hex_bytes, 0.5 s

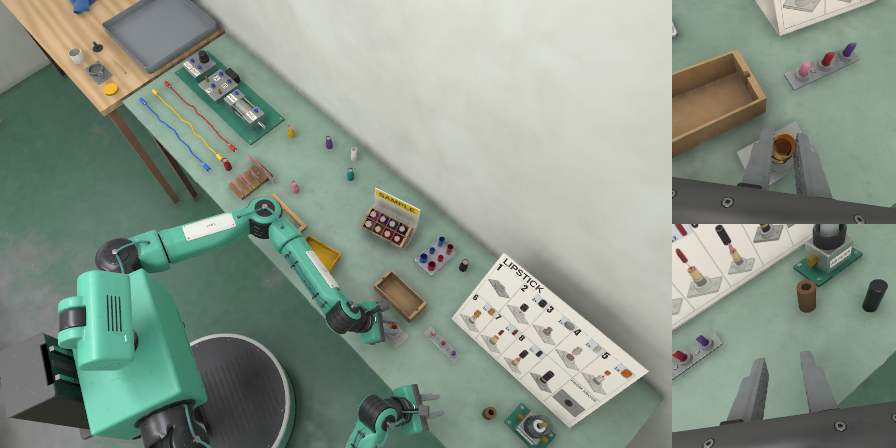R 174 1388 155, 75 64 16, 19 2 -98, 30. L 74 1422 374, 66 75 5, 8 0 -100, 19. Base. Camera 1490, -6 89 45, 100 7 0

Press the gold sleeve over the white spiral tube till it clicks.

800800800800800800B9277A7FC89C800800800FFF800800800
